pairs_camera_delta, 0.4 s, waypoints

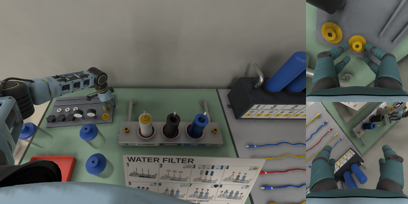R 495 18 286, -43 31 85, -72 -69 -11, 112, tips 19 -66 131, 19 66 131, -19 66 131, -19 -66 131. L -246 14 803, 0 56 83, -49 -72 49, 33, tips 19 25 131, 19 -25 131, -19 -25 131, -19 25 131. Base. Head 13 56. Camera 1501, 0 -56 -83

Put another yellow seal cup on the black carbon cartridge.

R: position x=+0 y=+0 z=+0 middle middle_x=+0 middle_y=+0 middle_z=+0 ring ring_x=+0 ring_y=+0 ring_z=+0 | L: position x=+0 y=+0 z=+0 rotation rx=+0.1 ry=+0.0 rz=+0.0 grip=-13 thumb thumb_x=+0 thumb_y=-6 thumb_z=+0 index index_x=+0 index_y=+5 index_z=+0 middle middle_x=+0 middle_y=+5 middle_z=+0 ring ring_x=+0 ring_y=-6 ring_z=+0 | base forward=+0 left=+0 turn_left=+0.0 | head pan=+0.1 tilt=+0.0
